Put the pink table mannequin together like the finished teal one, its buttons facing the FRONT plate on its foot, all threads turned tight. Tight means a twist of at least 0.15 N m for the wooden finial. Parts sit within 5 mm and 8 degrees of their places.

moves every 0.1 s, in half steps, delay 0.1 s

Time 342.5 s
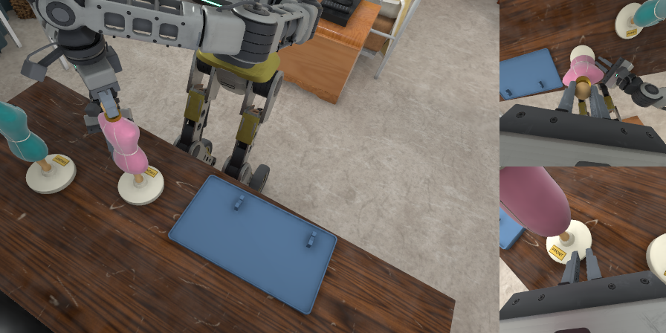C557 R429681372520574435404500471013e375623463 L442620362500600500443500582026e510583378

hold
hold
hold
hold
hold
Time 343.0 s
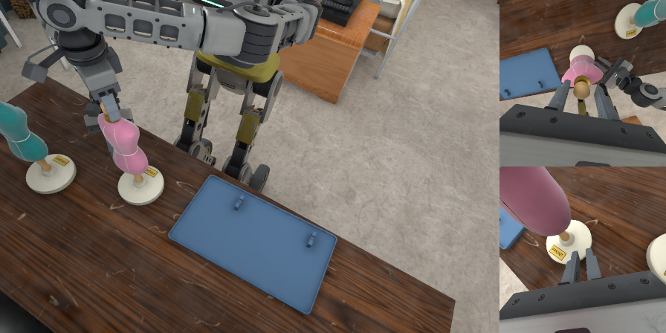C557 R429681372520574435404500471013e375623463 L442620362500600500442500582046e510584378

R502510489 L500502500500476500500
R506522480 L500502500500448500500
R508528477 L501500498500422500500e503488502
R508528477 L500498500500400500500
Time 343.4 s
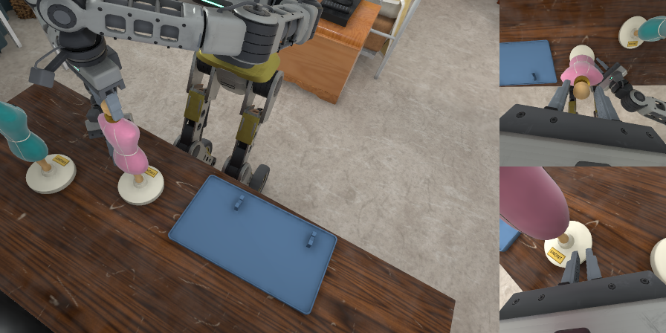C557 R430685369520574435404500470013e376624460 L442620362500600500423500564046e510583378

R505528482 L500498500500390500500
R503528488 L500500500500388500500
R502520494 L498500499500388500500
R501512498 L500500500500388500500
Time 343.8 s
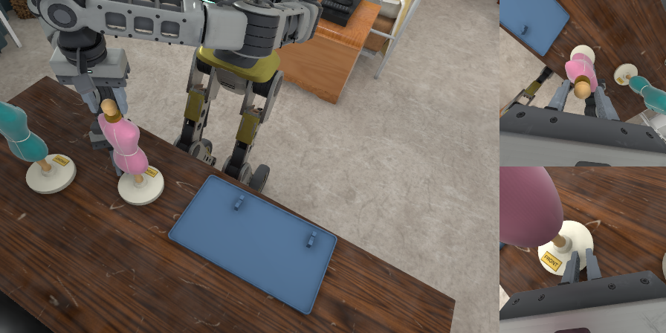C557 R431690366520574435404500471013e379628456 L442620362500600500401500486046e511581378

R500508500 L500500500500388500500
R500510500 L500500500500388500500
R500514500 L498500499502388501500e500486507
R500516500 L499502497502388501500
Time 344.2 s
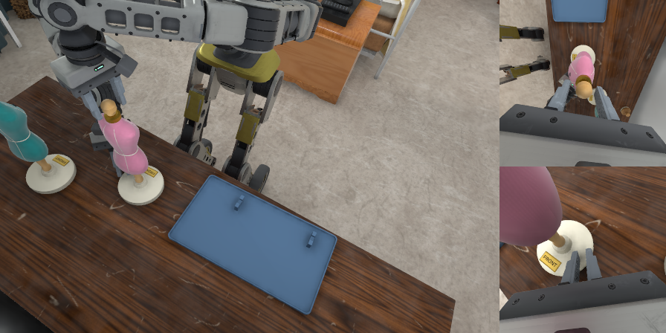C557 R431691366520573435404500470013e379629456 L442620362500600500445500417046e511579379

L499500497500388500500
L499500497501388498500
L498500499503388499500
L499502497500388500500
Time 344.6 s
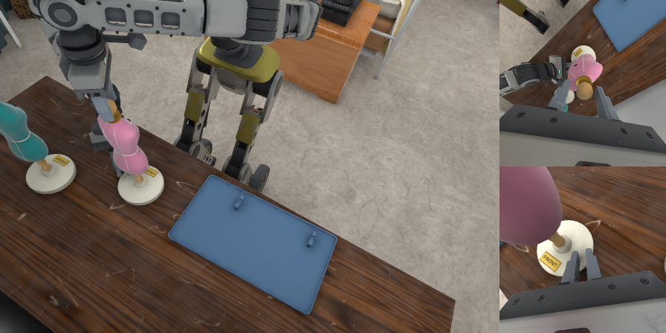C557 R431691366520573434405500470013e379629456 L442620362500600500526500403046e511577381

L499502497500388500500
L499500497500388500500
L498500499500388500500e500482512
L501500498501388498500
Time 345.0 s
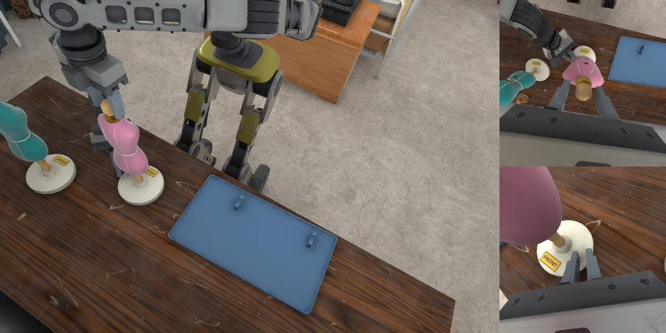C557 R431691366520573435404500470013e379629456 L442620362499600500590501456046e511575382

L501500498503390499500
L498502499502390501500
L498502499500388500500
L499500497501388498500
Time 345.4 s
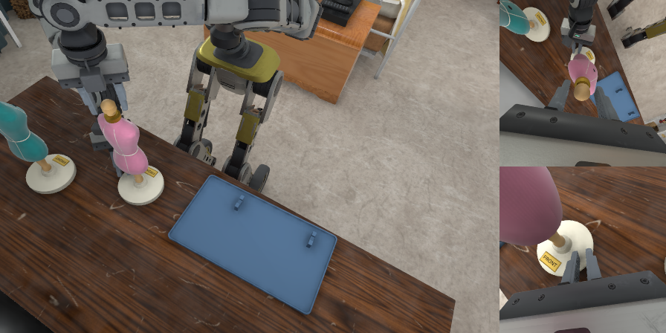C557 R431691366520573435404500470013e379629456 L442620362499600500593501538046e511572384

L499500497501388498500
L499502497500392500500
L499500497500412500500
L499502497500436500500
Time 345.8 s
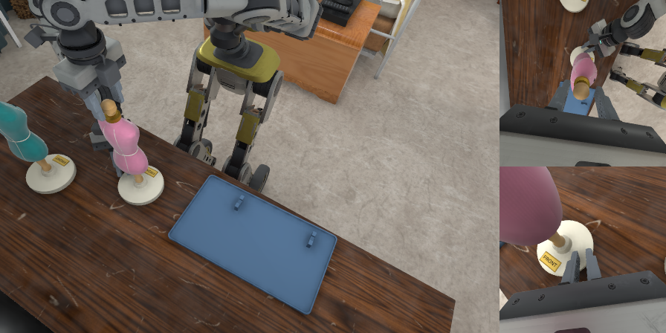C557 R431691366520573434404500470013e379629456 L442620362500600500543500590046e510569386

L498502499500466500500
hold
hold
hold
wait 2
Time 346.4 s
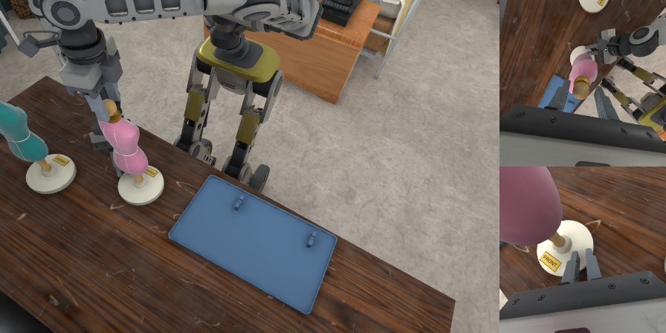C557 R431691366520573435404500470013e379629456 L442620362499600500515500599046e510568387

L499502494
hold
hold
hold
L498502499500498500460
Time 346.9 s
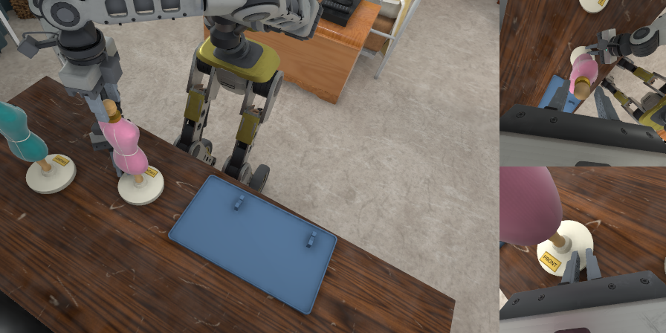C557 R431691366520573435404500470013e379629456 L442620362499600500515500599046e510569387

L498502499500498500460
L501502498503500499468
hold
L499502497500500500500
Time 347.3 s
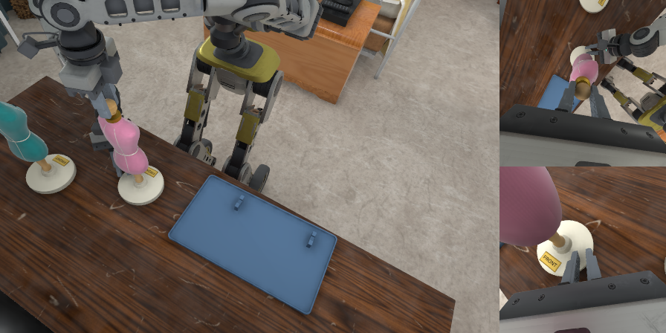C557 R431691366520573435404500470013e379629456 L442620362500600500515500599027e510569387

L498502499
hold
hold
L499502497500524500500
L499502497500550500500e501502498
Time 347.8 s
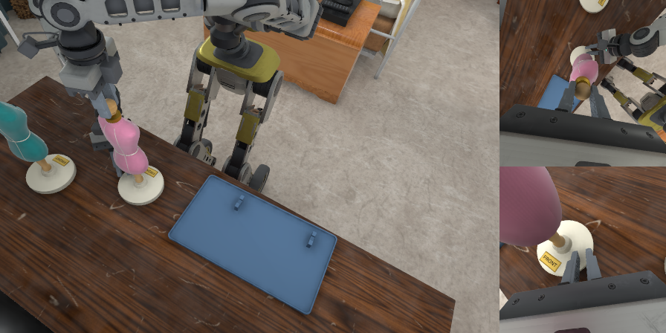C557 R431691366520573435404500470013e379629456 L442620362500600500514500599027e510569387

L499502497500578500500
L499502497500600500500
L499502497500610500500
L499502497500612500500
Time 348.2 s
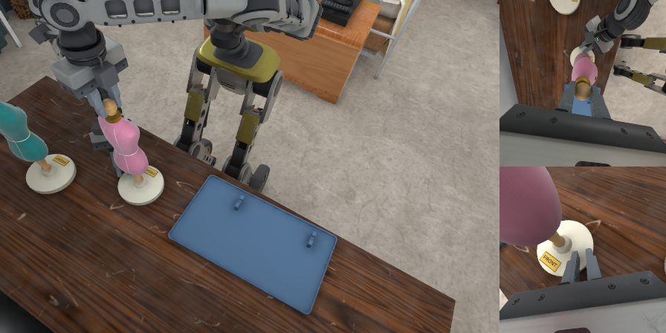C557 R431691366520573435404500470013e379629456 L442620362500600500565500576027e510570385

L499502497500612500500
L499502497500610500500
L499502497500612500500
L499502497501612503500
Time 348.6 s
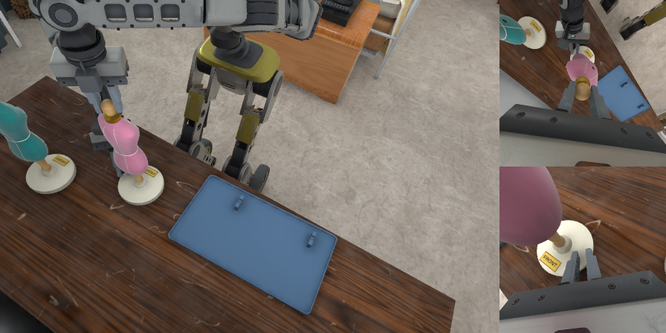C557 R431691366520573435404500470013e379629456 L442620362500600500600500502027e510573383

L499502497501612503500e505506492
L498502496500612500500
L498502496500612500500
L499502497502612501500
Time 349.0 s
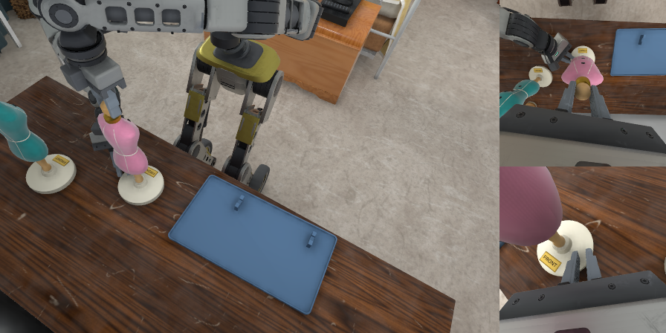C557 R431691366520573435404500470013e379629456 L442620361500600500575500434027e510576382

L499502497502612501500
L498502499499612502500
L498502499500612500500
L499502497500612500500
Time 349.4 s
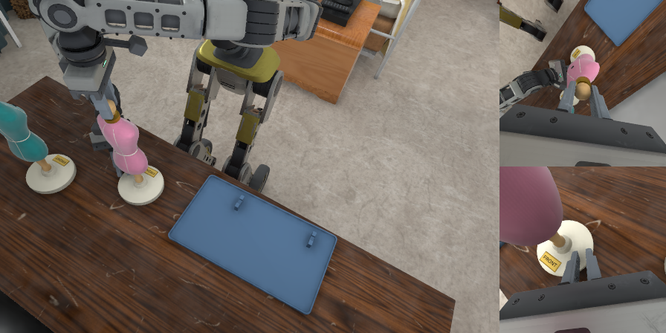C557 R431691366520573435405500470013e379629456 L442620361500600500490500401027e511578380

L499502497500612500500
L499502497500612500500
L499502497500612500500e501502498
L498502499500612500500
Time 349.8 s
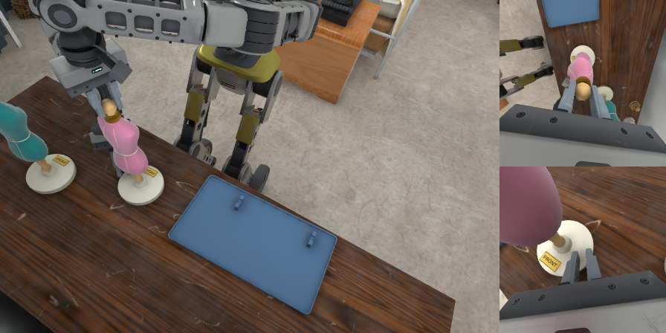C557 R431691366520573435404500470013e379629456 L442620361500600500425500434027e510581379

L498502499500612500500
L499502497500612500500
L499502497500612500500
L499502497500608500500
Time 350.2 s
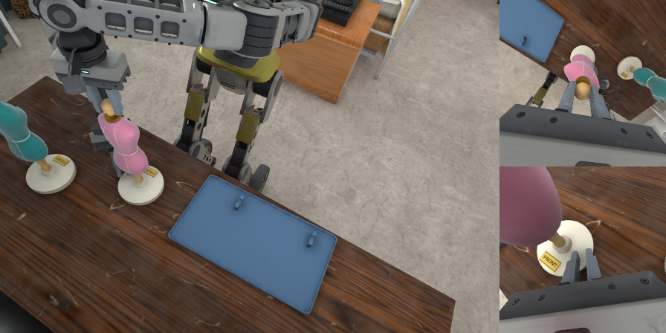C557 R431691366520573435405500470013e379629456 L442620361500600500401500512027e510582378

L498502499500588500500
L498502499500564500500
L498502499500534500500
hold
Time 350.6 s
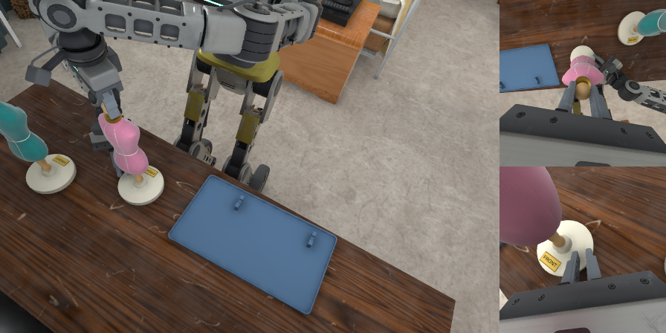C557 R431691366520573435405500470013e379629456 L442620361500600500437500578027e510583378

hold
L499502497502500501519
hold
hold
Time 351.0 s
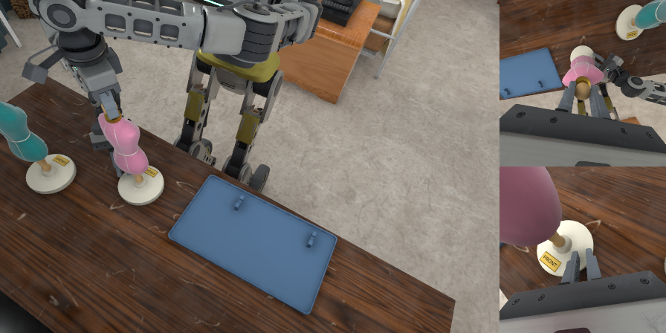C557 R431691366520573435405500470013e379629456 L442620361500600500441500581032e510583378

L501502498500500500500
hold
L499500497
hold
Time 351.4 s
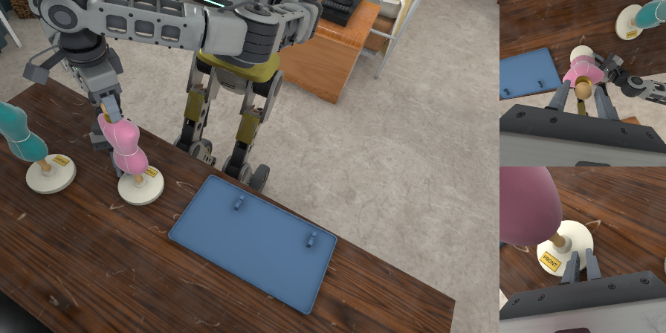C557 R431691366520573435404500470013e379629456 L442620361500600500441500581046e510583377

hold
L498502499
hold
hold
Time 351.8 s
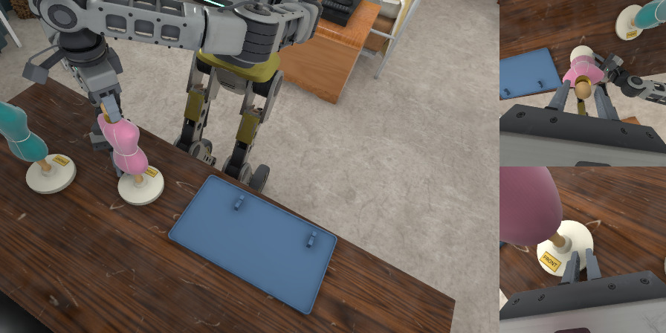C557 R431691366520573435404500470013e379629456 L442620361500600500441500581046e510583378

L499502497500476500500
L499502497500448500500
L501502498500422500500
L501502498501400498500
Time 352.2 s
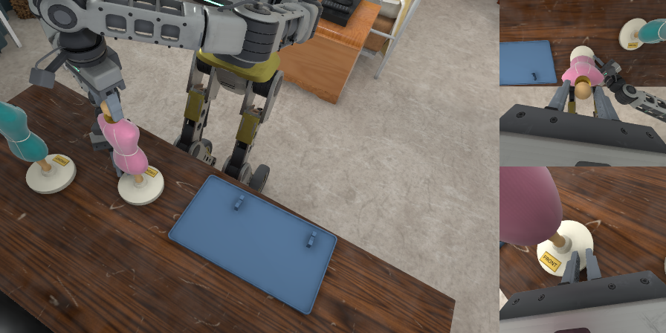C557 R431691366520573435404500470013e379629456 L442620361500600500422500563046e510583378

L499500497501390498500
L498500499500388500500e501486506
L499500497500388500500
L499502497502388501500
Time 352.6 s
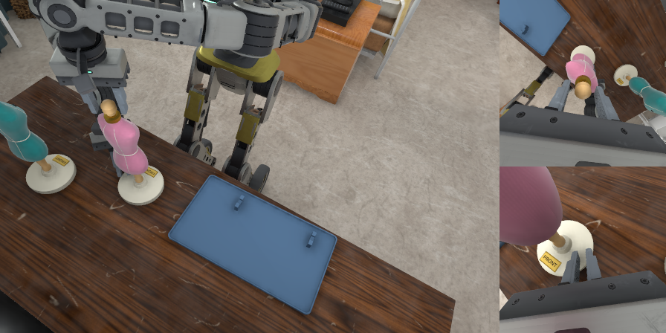C557 R431691366520573434404500470013e379629456 L442620361500600500401500485046e510581379

L498502499500388500500
L499502497500388500500
L498502499500388500500
L499502497500388500500
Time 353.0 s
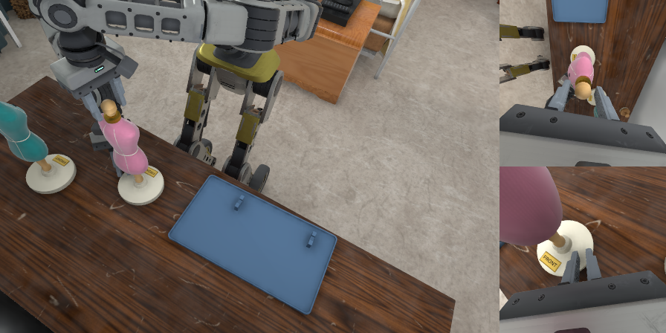C557 R431691366520573434404500470013e379629456 L442620361500600500446500416046e511580379

L498500499500388500500e500486507
L499500497500388500500
L499502497502388501500
L499502497502388501500
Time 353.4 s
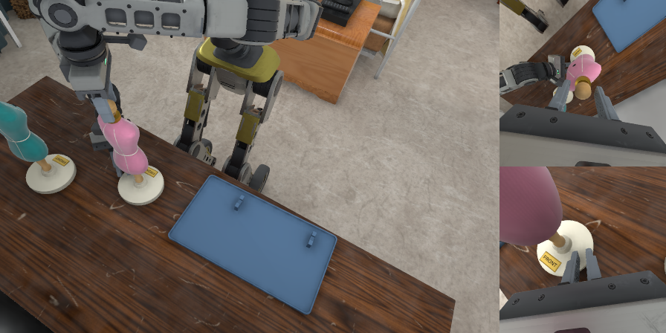C557 R431691366520573435404500470013e379629456 L442620361500600500517500401046e511577380

L499500497501388498500
L498500499501390498500
L499502497500390500500e501484510
L501502498500388500500
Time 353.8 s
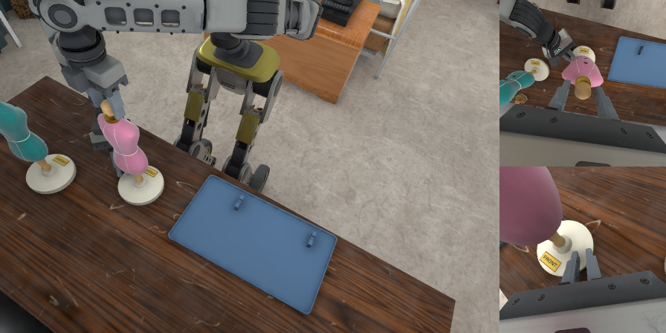C557 R431691366520573434404500470013e379629456 L442620361500600500590500456046e510575382

L501502498500388500500
L498502499500388500500
L498502499501388498500
L499500497503388499500
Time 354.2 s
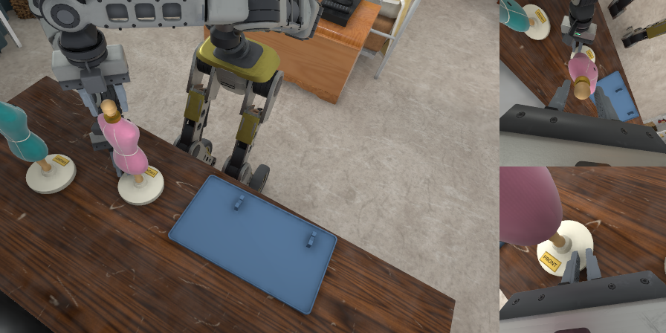C557 R431691366520573435404500470013e379629456 L442620361500600500592500539046e511572383

L499500497500388500500
L499502497500392500500
L498502499500412500500
L499500497500436500500e495488511
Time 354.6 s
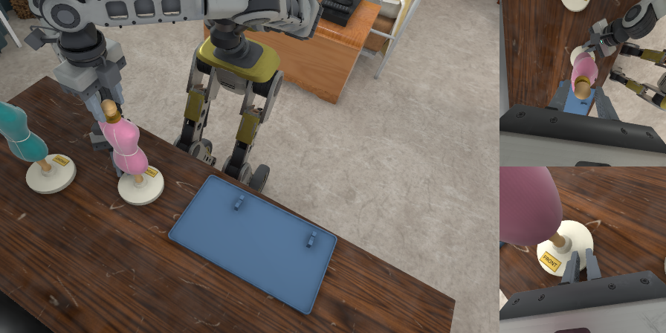C557 R431691366520573434404500470013e379629456 L442620361500600500535500594046e510570385

L499502497501466498500
hold
hold
hold
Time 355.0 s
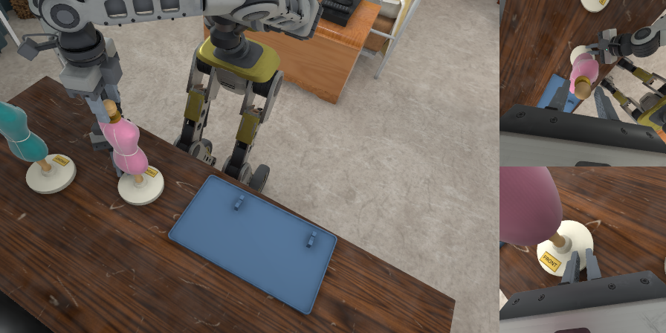C557 R431691366520573435404500470013e379629456 L442620361500600500514500599046e509569387

L499500497500500500460
L499500497500500500460
L501502498500500500460
L500502500502500501490
L498502499502500501490
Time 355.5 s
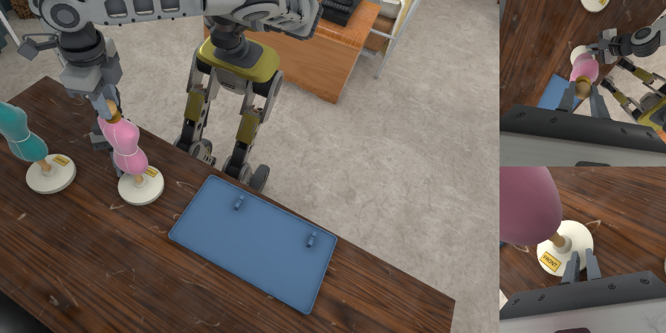C557 R431691366520573435404500470013e379629456 L442620361500600500514500599027e509568387

L498502499500500500490
hold
hold
hold
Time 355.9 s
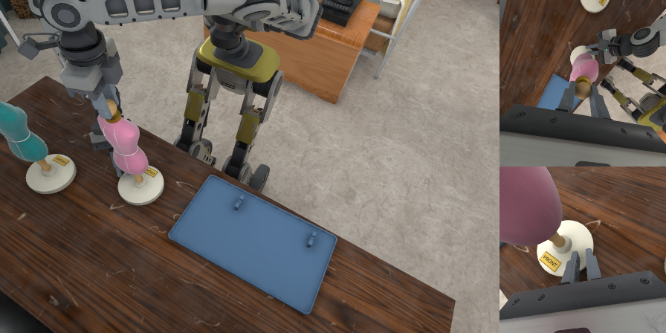C557 R431691366520573434404500470013e379629456 L442620361500600500513500599027e510568387

hold
L499502497
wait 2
L499502497500524500500
L499502497500550500500
L499502497500578500500
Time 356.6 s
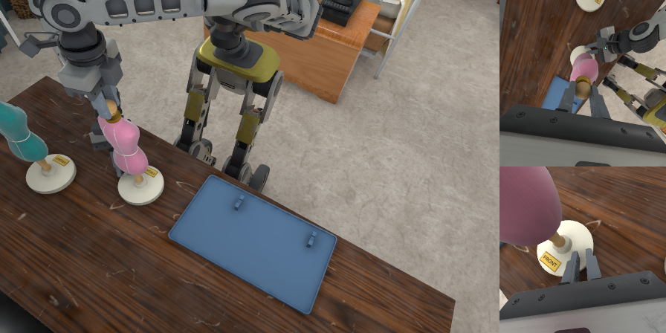C557 R431691366520573434404500470013e379629456 L442620361500600500526500597027e510569387

L499502497500600500500
L499502497500610500500
L498502499500612500500
L498502499500612500500
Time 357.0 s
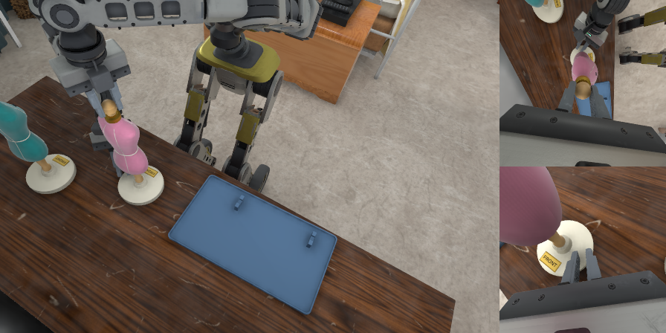C557 R431691366520573435404500470013e379629456 L442620361500600500585500553027e510571384

L499502497500612500500
L501502498502612501500
L501502498502612501500
L498502499500612500500
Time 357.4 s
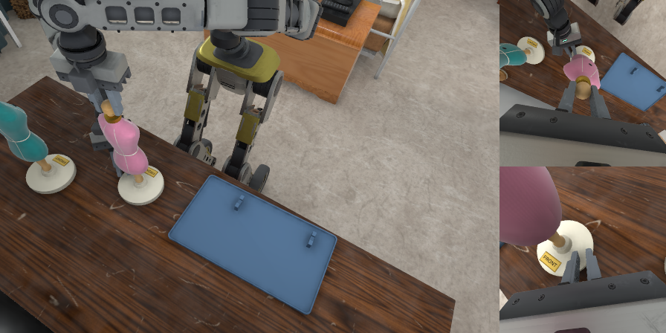C557 R431691366520573435404500470013e379629456 L442620361500600500598500482027e511574382

L498502499499612502500e502504497
L499502497500612500500
L499502497500612500500
L499502497500612500500
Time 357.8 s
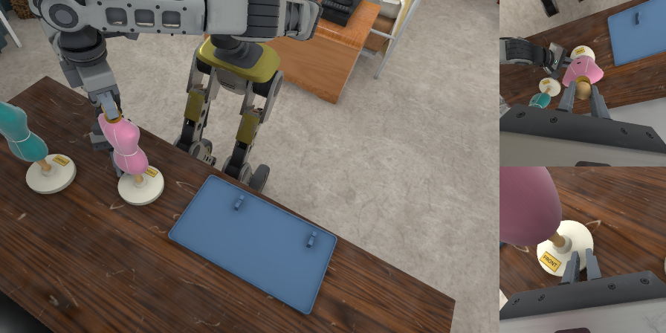C557 R431691366520573434405500470013e379629456 L442620361500600500542500409027e511576381

L499502497502612501500
L499502497502612501500
L498502499500612500500
L498502499500612500500
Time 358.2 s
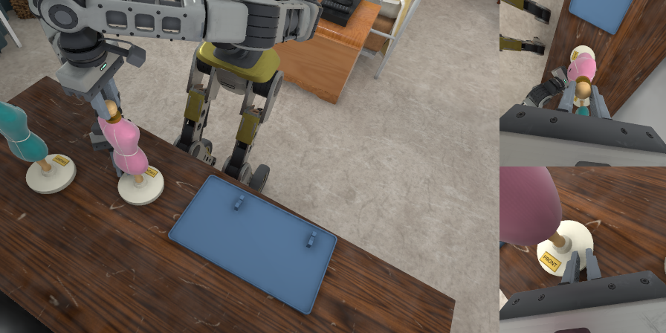C557 R431691366520573435405500470013e379629456 L442620361500600500460500408027e511579380

L498502499500612500500
L499502497500610500500
L499502497500612500500
L499502497500612500500
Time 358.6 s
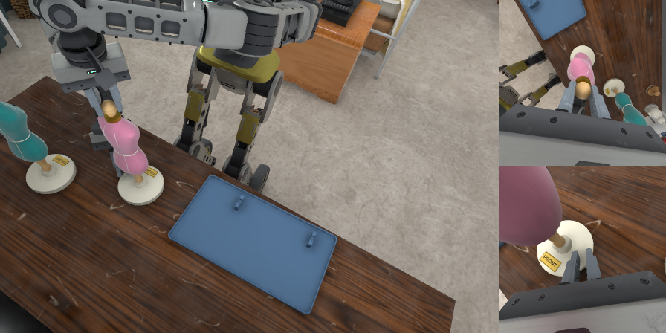C557 R431691366520573435405500470013e379629456 L442620361500600500405500469027e510581379

L498502499500612500500e501502498
L498502499500612500500
L498502499500608500500
L499502497500588500500
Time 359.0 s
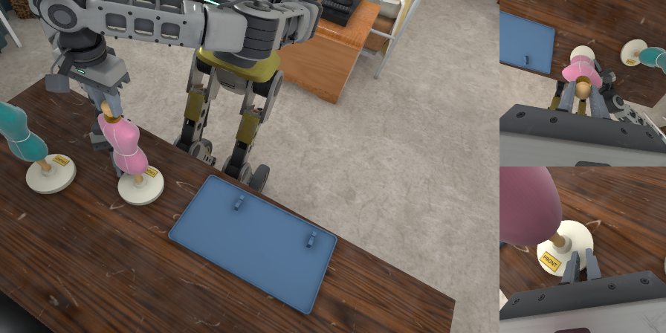C557 R431691366520573435405500470013e379629456 L442620361500600500414500551027e510582378

L499502497500564500500
L499502497500534500500
hold
L499502497500502500500
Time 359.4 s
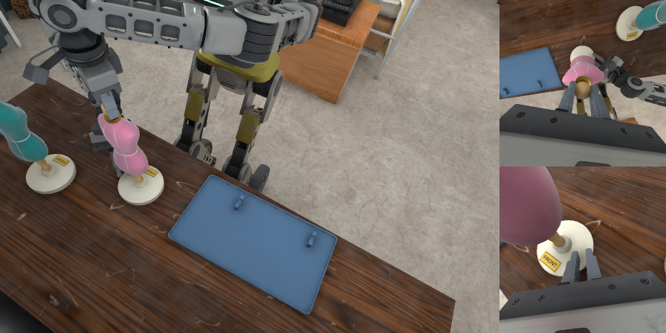C557 R431691366520573435405500470013e379629456 L442620361500600500440500580027e510583378

hold
hold
L499502497500500500520
hold
hold
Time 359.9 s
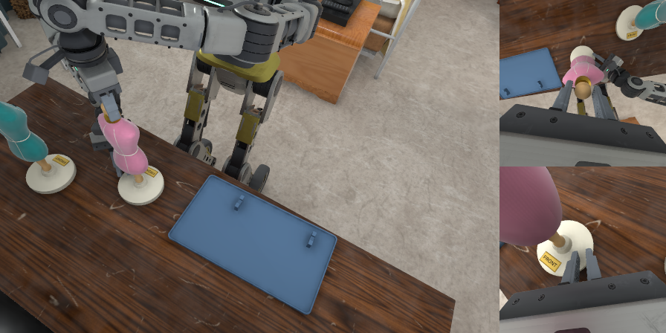C557 R431691366520573434405500470013e379629456 L442620361500600500441500581047e510583378

hold
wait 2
L498502499500476500500
L499502497500448500500
L501502498500422500500
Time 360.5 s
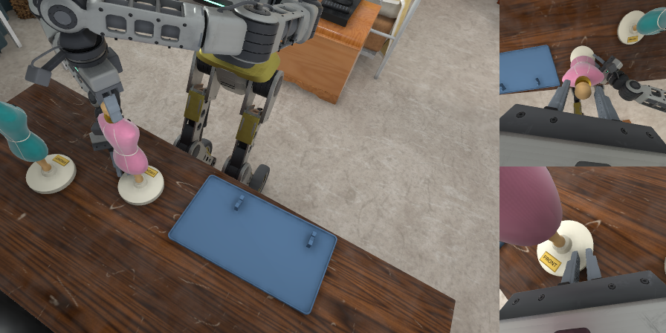C557 R431691366520573435405500470013e379629456 L442620361500600500431500572047e510583378

L501500498503400499500
L498500499503390499500
L498502499500388500500
L498502499500388500500e504486505
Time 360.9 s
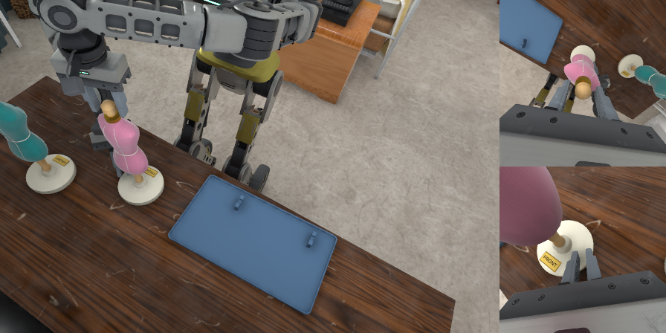C557 R431691366520573435405500470013e379629456 L442620361500600500400500506047e510582378

L499500497500388500500
L499500497500390500500
L498502499500390500500
L499502497502388501500
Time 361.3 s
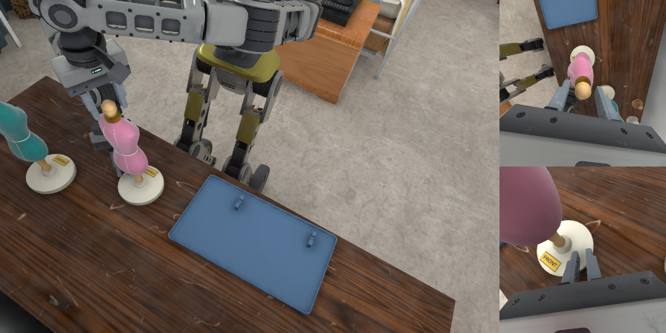C557 R431691366520573434404500470013e379629456 L442620361500600500429500429047e511580379

L499502497502388501500
L501500498501388498500
L498500499501388498500
L498502499500388500500
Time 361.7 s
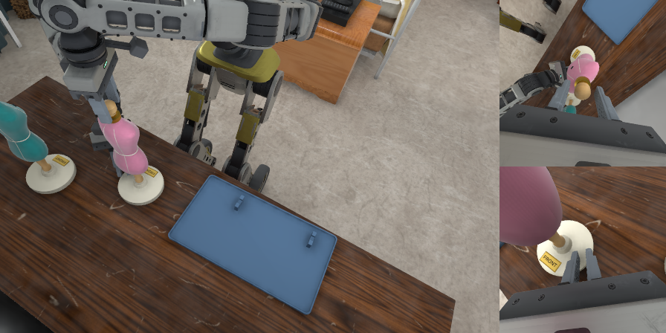C557 R431691366520573435404500470013e379629456 L442620361500600500506500400047e511578380

L499502497500388500500e502484508
L499500497500388500500
L498500499500388500500
L499502497500388500500
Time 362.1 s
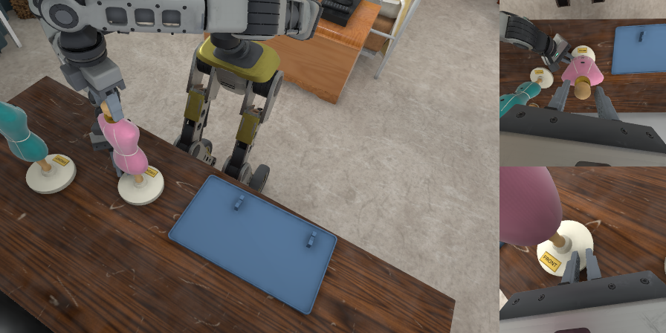C557 R431691366520573434404500470013e379629456 L442620361500600500579500439047e511575381

L499502497501390498500
L499502497503390499500
L498502499500388500500
L499500497500388500500
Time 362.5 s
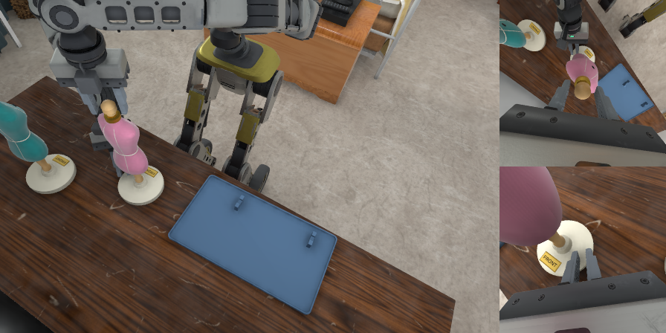C557 R431691366520573434404500470013e379629456 L442620361500600501600500508047e510574383

L500502500500388500500e499482513
L499502497500388500500
L499500497501392498500
L499500497502412501500
